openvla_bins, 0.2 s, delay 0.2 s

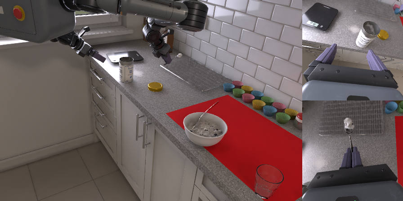R 88 -211 1372, 41 48 77, 68 40 -61, 7. L -280 -237 1419, 65 36 67, 52 43 -73, 94. Base. Camera 1581, 5 -86 -51

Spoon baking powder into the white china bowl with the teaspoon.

128 128 128 128 128 128 0 122 121 126 122 118 136 255 128 128 128
